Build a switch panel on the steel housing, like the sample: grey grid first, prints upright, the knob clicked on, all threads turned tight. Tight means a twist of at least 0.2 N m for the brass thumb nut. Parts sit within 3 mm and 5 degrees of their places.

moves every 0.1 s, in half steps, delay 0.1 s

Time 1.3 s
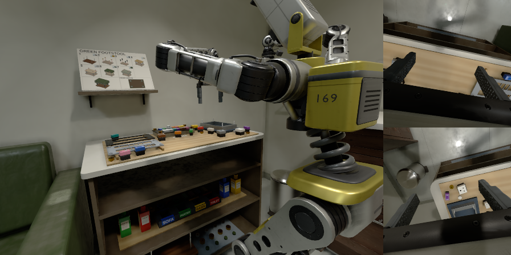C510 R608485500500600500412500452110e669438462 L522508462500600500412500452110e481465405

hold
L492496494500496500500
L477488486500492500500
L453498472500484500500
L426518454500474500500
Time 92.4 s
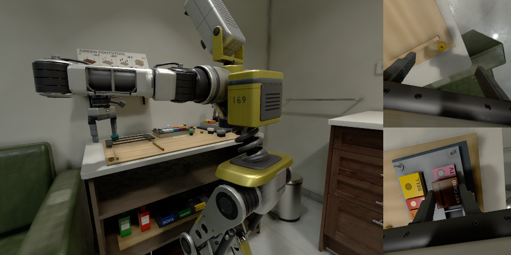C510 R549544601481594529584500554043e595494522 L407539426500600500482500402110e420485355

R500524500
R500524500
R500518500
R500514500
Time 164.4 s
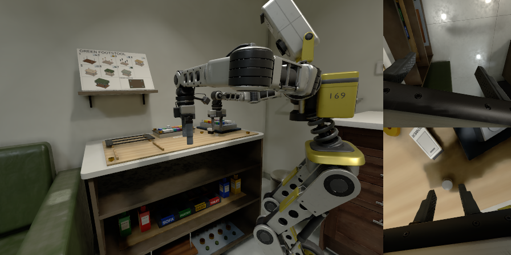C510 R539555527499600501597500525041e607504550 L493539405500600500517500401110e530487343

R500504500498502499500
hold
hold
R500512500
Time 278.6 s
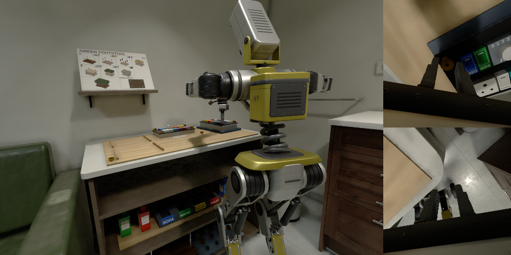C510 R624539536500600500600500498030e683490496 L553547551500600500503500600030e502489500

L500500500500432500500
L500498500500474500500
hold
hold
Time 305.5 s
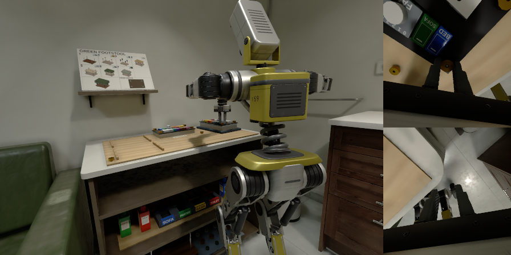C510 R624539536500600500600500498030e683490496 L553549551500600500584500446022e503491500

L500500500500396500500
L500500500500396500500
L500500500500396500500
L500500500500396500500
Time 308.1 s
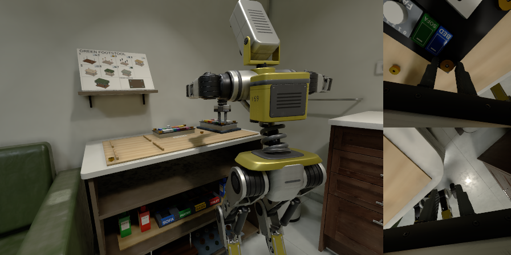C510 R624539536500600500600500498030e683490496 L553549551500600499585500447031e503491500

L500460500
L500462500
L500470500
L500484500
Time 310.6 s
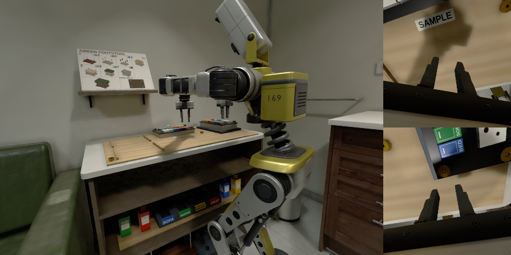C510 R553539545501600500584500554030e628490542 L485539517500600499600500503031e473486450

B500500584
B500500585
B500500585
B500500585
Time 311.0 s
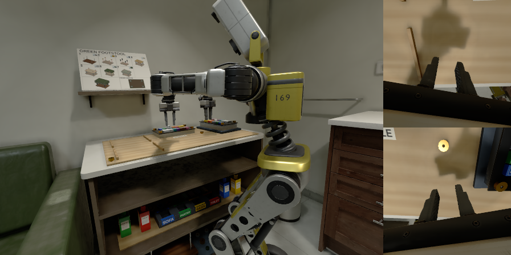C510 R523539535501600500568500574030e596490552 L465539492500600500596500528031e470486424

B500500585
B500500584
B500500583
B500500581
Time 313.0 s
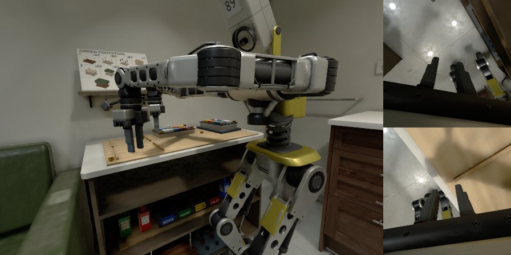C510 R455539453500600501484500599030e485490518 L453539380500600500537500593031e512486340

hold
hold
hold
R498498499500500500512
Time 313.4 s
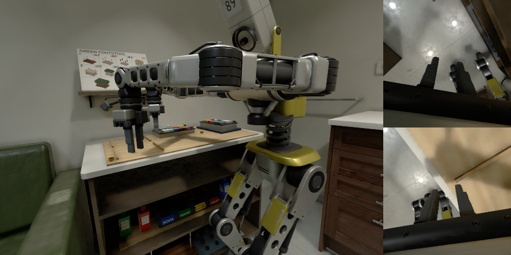C510 R455539452500600500484500599030e484490518 L453539380501600500537500593031e513486340

R489490495499498502500
R473484487500496506500
R442494472497492512500
R413508460495486517500
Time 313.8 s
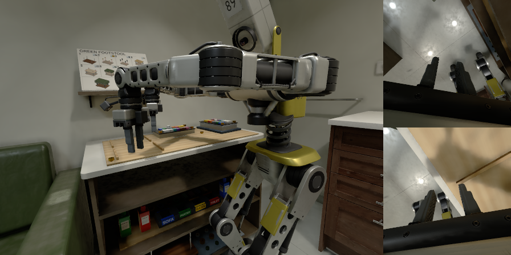C510 R451537450497600500482499598042e483490516 L453539380500600500537500593031e513486340

R398522454494484519500
R393532450495484522500
R393536450495484524500
R393538450493482523500
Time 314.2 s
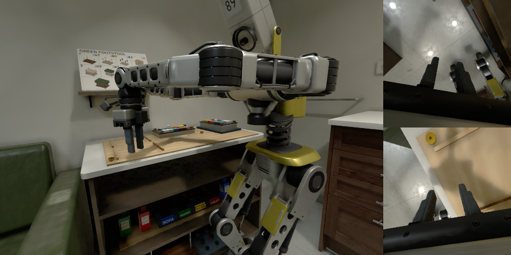C510 R432541442485599496472500596042e477492506 L453539380500600500537500593031e513486340

R401544453492484520500
R413548458492486519500
R440544471494490515500
R467534484e497512481
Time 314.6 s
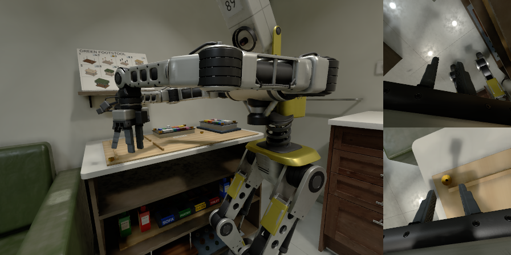C510 R411550432472595488461500592042e472497494 L453539380500600500537500593031e513486340

R485518494498498504500e497502490
hold
R500502500499500502500
hold
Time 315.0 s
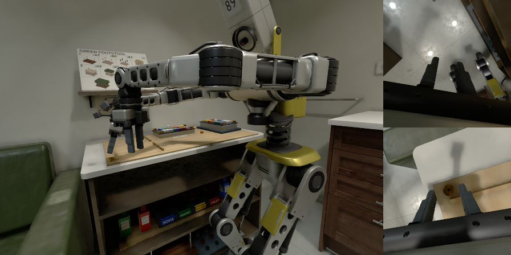C510 R407554429469594486459500591042e472498491 L453539380501600500537500593031e513486340

hold
R500512500
R500524500
R500532500
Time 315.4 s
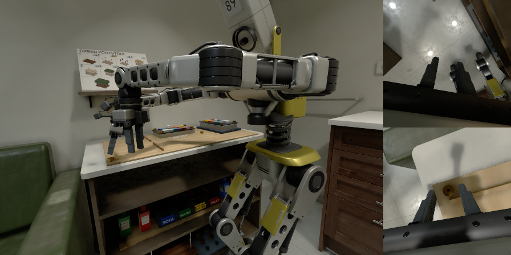C510 R407556430469594486459500591042e472499491 L453539380501600500537500593031e513486340

R500532500
R500526500
R502518501
R499508502
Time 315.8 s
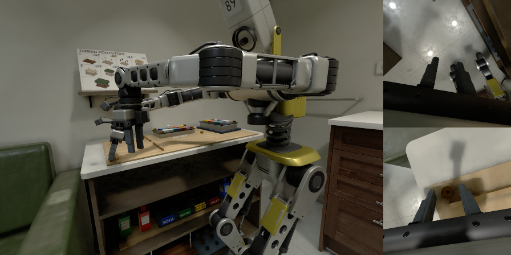C510 R407562429469594486459500591042e472502490 L453539380501600500537500593031e513486340

R499502502
R500500500
R500500500500500500460
R500500500500500500460
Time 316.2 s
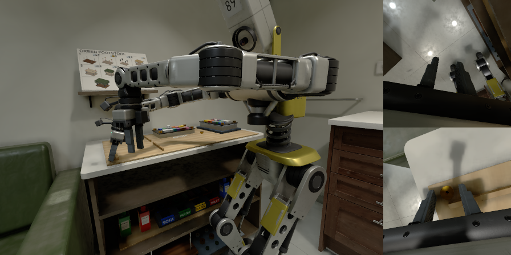C510 R407563430469594486459500591042e472502490 L453539380501600500537500593031e513486340

R500500500500500500466
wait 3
R500490500
R501478503500502500500
R502456520500506500500
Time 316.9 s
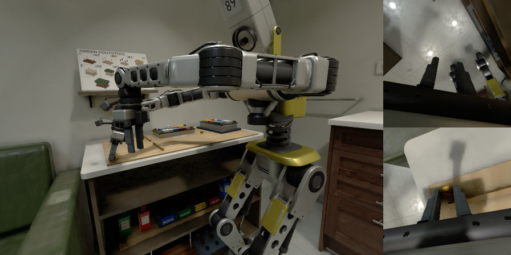C510 R407562430469594486459500591024e472502491 L453539380501600500537500593031e513486340

R504440543500510500500
R506440574500516500500
R510450601500524500500
R513458620500528500500
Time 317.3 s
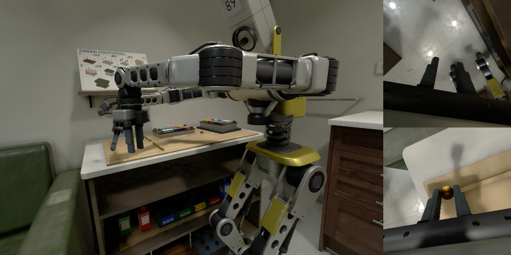C510 R408551439467594488466500594024e474497499 L453539380501600500537500593031e513486340

R514462625501530498500
R514464625501530498500
R512464624500528500500
R512464624500528500500
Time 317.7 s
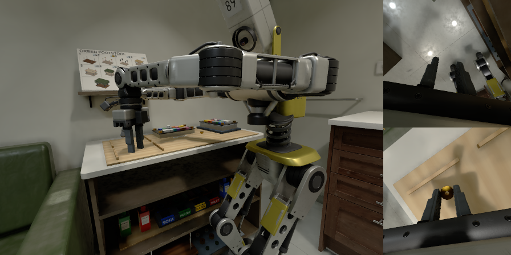C510 R411543465466594496487500599024e483493516 L453539380501600500537500593031e513486340

R514464623501530498500
R513472622501530498500
R511482615500526500500
R511500584500520500500
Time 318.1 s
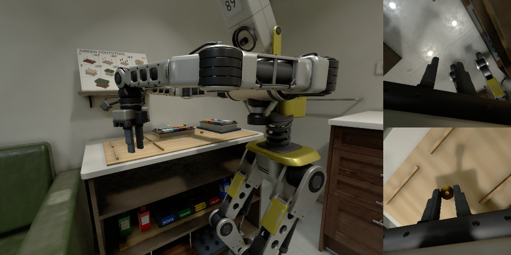C510 R413535492466594503509500600024e494491527 L453539380501600500537500593031e513486340

R507514551502512501500
R502512522502506501500
R500506506
hold
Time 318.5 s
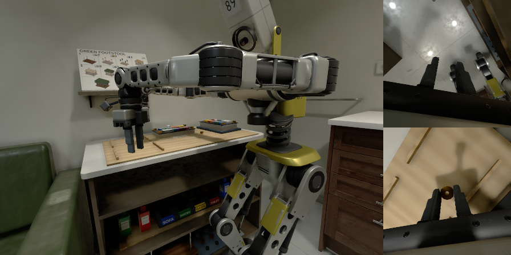C510 R415537505466594507519500598024e499491532 L453539380501600500537500593031e513486340

hold
B500500501
B500500511
B500500528
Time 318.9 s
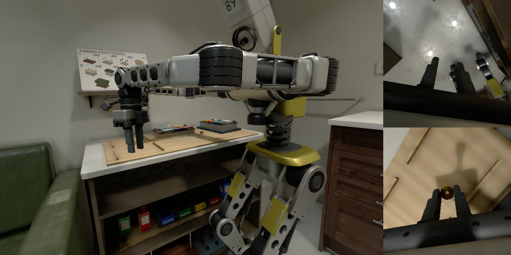C510 R415537505466594507519500598024e499491531 L453539379501600500537500593031e513486340

R500498496 B500500543
L502500496 B500500549
B500500543
B500500527
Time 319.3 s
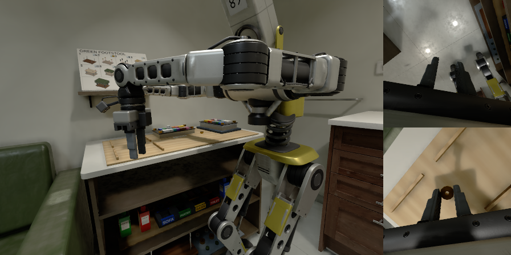C510 R406537483466594503507500600024e487491522 L460539364501600500525500597031e523486333

B497500509
R500500504 L498500504 B488500499
B474500498
B459500500
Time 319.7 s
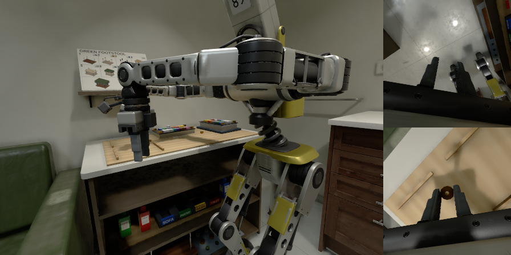C510 R405537479466594502504500600024e484491519 L463539362501600500522500598031e529486332

B448500500
B442500500
B441500500
B443500501
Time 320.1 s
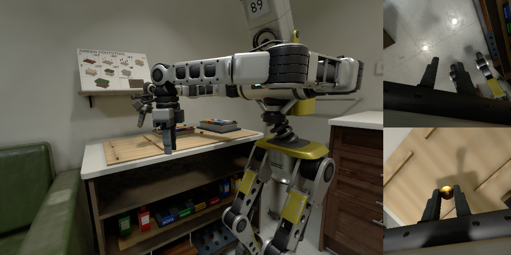C510 R427537492466594501504500600024e502491529 L484539374501600500522500598031e547486343

B448500501
B457500500
B470500500
B485500500
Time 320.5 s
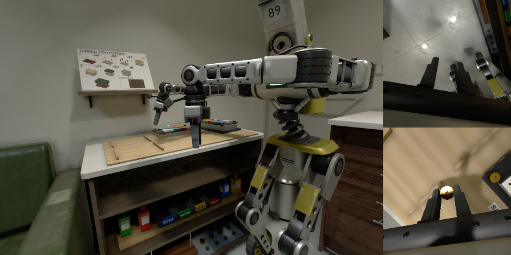C510 R445536502465594501504500600024e522491541 L503539384500600500522500598031e567486354

B497500497
B502500487
B502500475
R500500504 L500500504 B500500463
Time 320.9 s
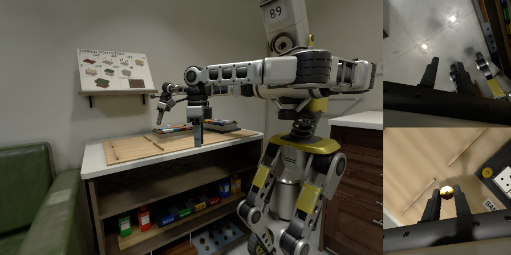C510 R448537507466594502506500600024e527491544 L503539388501600500524500597031e569486356

B499500452
R501500503 L499500502 B499500442
R501500503 B500500435
B500500429
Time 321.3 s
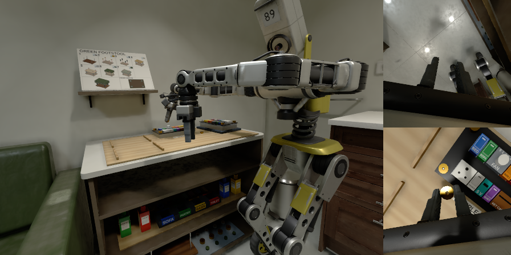C510 R459537532466594508521500598024e541491555 L495539406501600500539500592031e556486364

L499500502 B500500425
R502500501 B499500423
B500500423
B500500425
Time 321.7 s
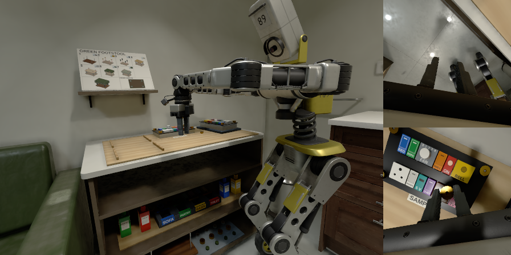C510 R483537566469594515543500590024e567491570 L489539435501600499559500581031e539486380

B500500430
B500500436
B500500444
R498500499 L499500497 B500500454
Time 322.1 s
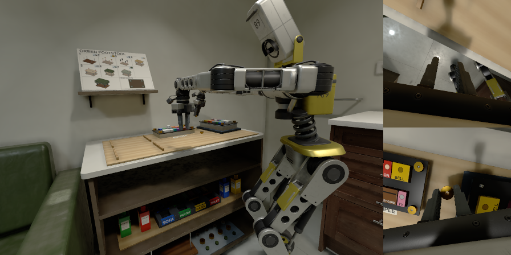C510 R510537591472594521560500580024e594491578 L489539462500600499574500567031e526486398

B500500466
R499498497 B500500478
R497498497 L499500497 B500500490
hold
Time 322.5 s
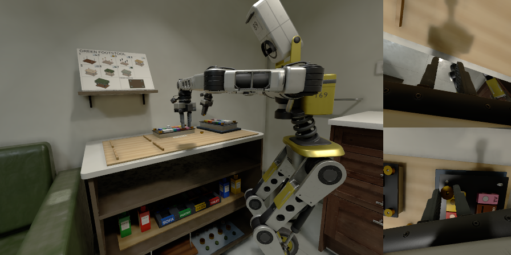C510 R523537600475594523568500574024e608491579 L491539474500600499580500560031e521486408

hold
hold
hold
R500498500 L500500500
R500496500
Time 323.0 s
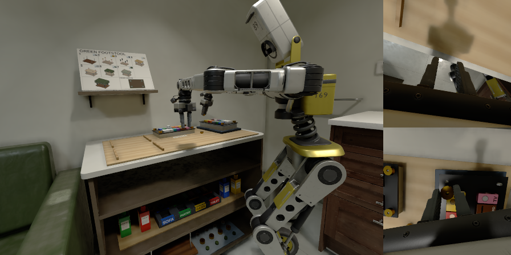C510 R523537600475594523568500574024e608491580 L490539473500600499580500560031e521486408

hold
hold
hold
R497506503
R493512506
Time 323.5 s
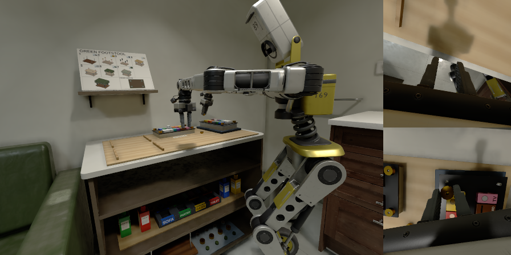C510 R523536600475594523568500574024e608491579 L490539473500600499580500560031e521486408

R487518510
R484522513
R487528510
R493530506
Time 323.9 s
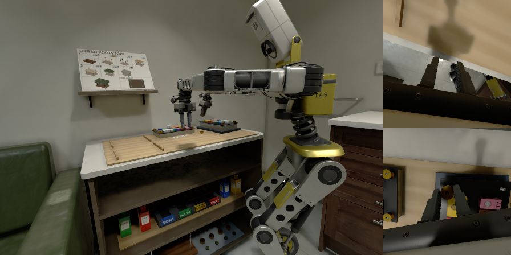C510 R520540602475594523568500574024e606492579 L490539473500600499580500560031e521486408

R498524504
R500518500
R500516500
R500514500
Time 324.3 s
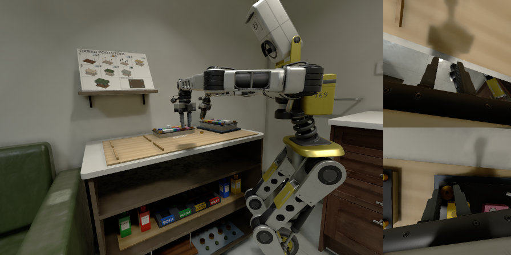C510 R519545603475594523568500574024e605493579 L490539473500600499580500560031e521486408

R500510500
R500506500
hold
hold
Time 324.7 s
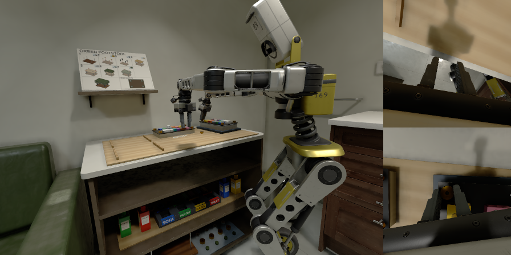C510 R519547603475594523568500574024e605494579 L490539473500600499580500560031e521486408

R500502500500500500510
R500502500500500500507
hold
hold
R500500500497500497500
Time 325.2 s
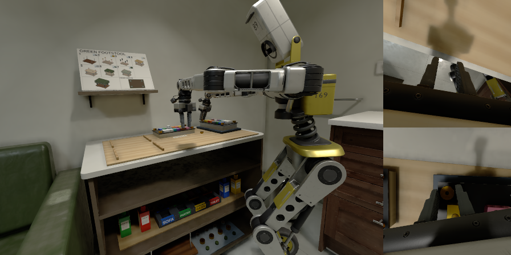C510 R519548603475594523568500574031e605494579 L490539473500600499580500560031e521486408

R500500500491500490500
R500498500482500482500
R500496500473500472500
R501494498472500469500
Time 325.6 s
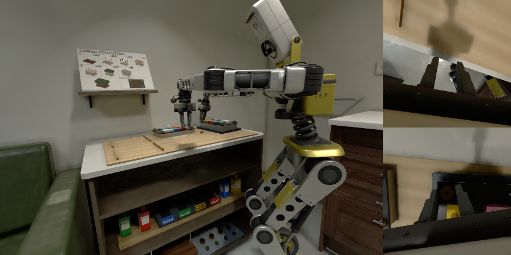C510 R520548603482597517568500574031e600494578 L490539473500600499580500560031e521486408

R502496496478500476500
R501496498488500487500
R502498501496500494500
hold
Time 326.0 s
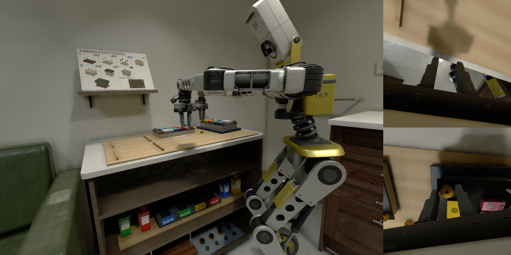C510 R520547603499600500568500574031e586493574 L490539473500600499580500560031e521486408

hold
hold
R500502500500544500487
R500504500500590500500
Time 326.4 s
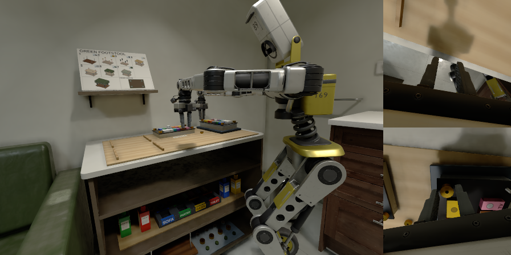C510 R520546603500600500570500571030e586493574 L490539473500600499580500560031e521486408

R500504500500606500500
R500504500500606500500
R500504500500608500500
R500504500500608500500
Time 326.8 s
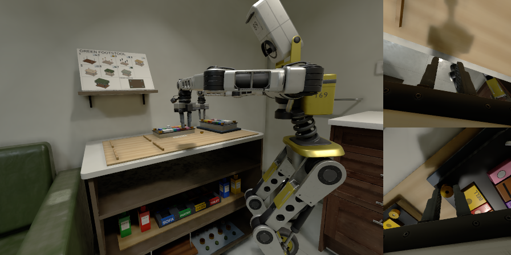C510 R520547603500600500600500501024e586494574 L490539473500600499580500560031e521486408

R500504500500608500500
R500504500500608500500
R500504500500608500500
R500504500500608500500e497496501
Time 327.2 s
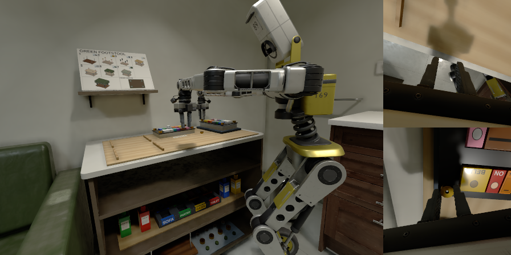C510 R520547603500600500570500429024e586494574 L490539473500600499580500560031e521486408

R500504500500606500500
R500504500500592500510
R500504500500516500506
R500502500500432500500
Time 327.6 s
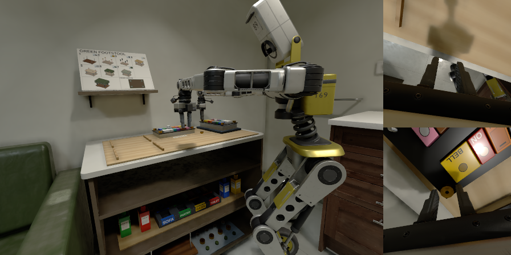C510 R520547603500600500510500401033e586494574 L490539473500600499580500560031e521486408

R500500500500392500500
R500500500500384500500
R500500500500384500500
R500500500500384500500
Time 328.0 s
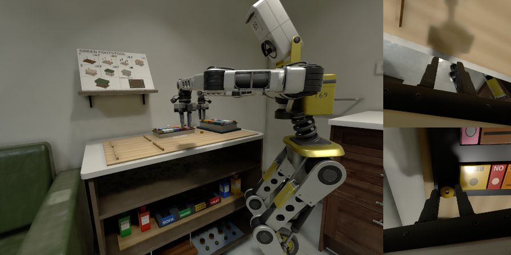C510 R520547603500600500577500436030e586494574 L490539473500600499580500560031e521486408

R500500500500384500500
R500500500500384500500
R500500500500384500500
R500500500500384500500
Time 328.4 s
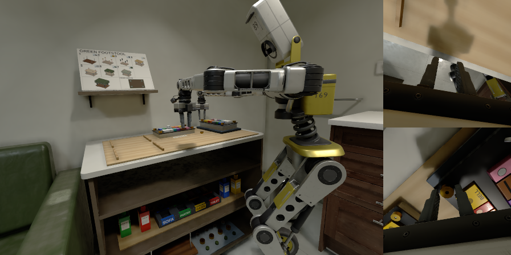C510 R520547603500600500599500517030e586494574 L490539473500600499580500560031e521486408

R500500500500386500500
R500500500500386500500
R500500500500384500500
R500500500500384500500
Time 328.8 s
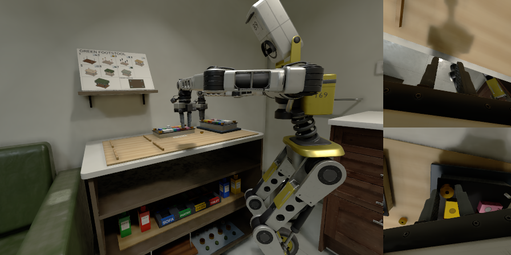C510 R520547603500600500552500586030e586494574 L490539473500600499580500560031e521486408

R500500500500384500500
R499500502500384500500
R499500502500384500500
R500500500500384500500
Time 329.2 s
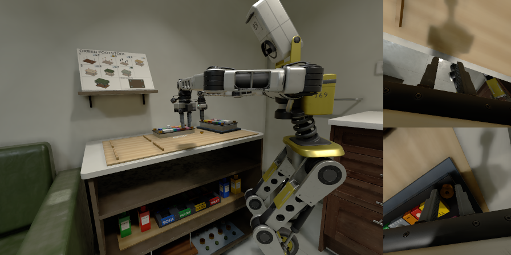C510 R520547603500600500468500595030e586494574 L490539473500600499580500560031e521486408

R501500498500384500500e504494502
R500500500500384500500
R500500500500384500500
R500500500500386500500
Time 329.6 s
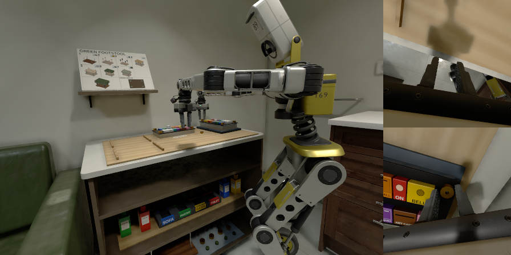C510 R520547603500600500407500538030e586493574 L490539473500600499580500560031e521486408

R502500501500386500500
R502500501500384500500
R500500500500384500500
R500500500500392500500
